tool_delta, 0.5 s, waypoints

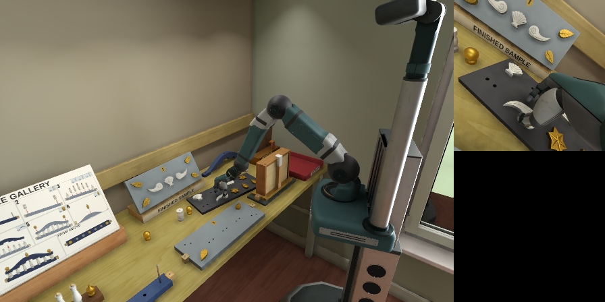R -67 796 1176, -11 99 -11, -71 0 70, 19, tips 15 23 124, 16 70 125, 6 44 74. Base. Camera 833, -2 42 91, 100 4 0

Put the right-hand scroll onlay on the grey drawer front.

R498500510500500500490t500506500i499492500m500499500
